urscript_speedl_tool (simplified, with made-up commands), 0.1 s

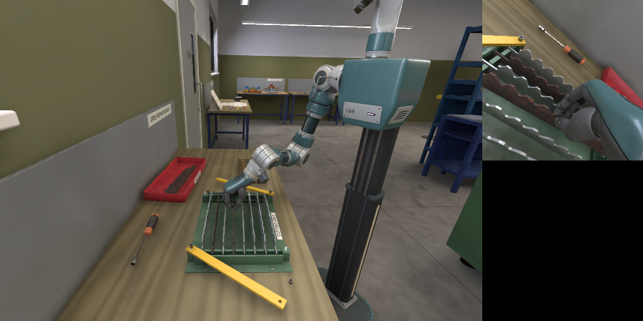R -14 471 691, -1 100 1, -100 -1 -5, 0, tips 16 44 123, 23 55 125, 6 55 124, -10 41 57, -21 40 52. Base. Camera 553, 1 38 93, 100 -2 0

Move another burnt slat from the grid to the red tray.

speedl(in_tool([-0.003, 0.003, 0.001, 0.00, 0.00, 0.00]), a=5)
rq_move(255)
set_thumb([-0.004, -0.006, 0.014])
set_index([0.000, 0.000, 0.000])
set_middle([0.000, 0.000, 0.000])
set_ring([0.000, 0.000, 0.000])
set_little([0.000, 0.000, 0.000])
set_base([0.000, 0.000, 0.00])
